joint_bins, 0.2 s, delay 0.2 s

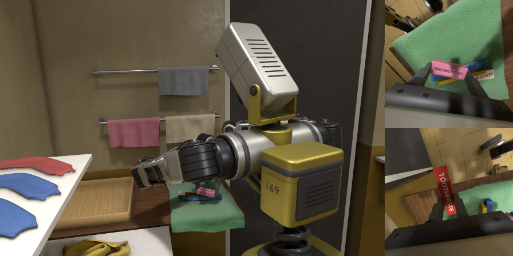R joints 83 34 -89 90 81 -87 -16, 492 -147 81, 5 -2 -100, -96 29 -5, 25. L joints 66 17 -74 100 68 -102 23, 399 18 63, 0 0 -100, 81 59 0, 78. Torso joints 411. Base. Camera -528 501 571, 89 -41 -23, -42 -91 -3

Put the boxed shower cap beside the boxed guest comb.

128 130 128 129 128 128 126 47 130 118 131 107 125 129 143 168 128 128 128 128
